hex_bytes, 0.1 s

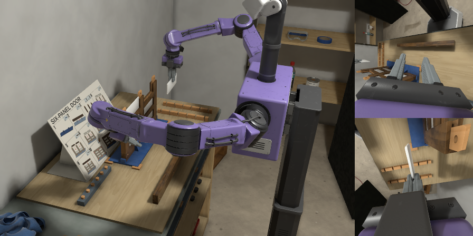R -3 831 1866, 0 100 1, -96 0 29, 5. L -115 802 1261, 56 70 44, -32 68 -66, 40. Base. Camera 1924, 1 49 87, 100 -3 0

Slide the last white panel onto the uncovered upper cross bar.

8F0814723800800800FFF800800800800800800932800800800
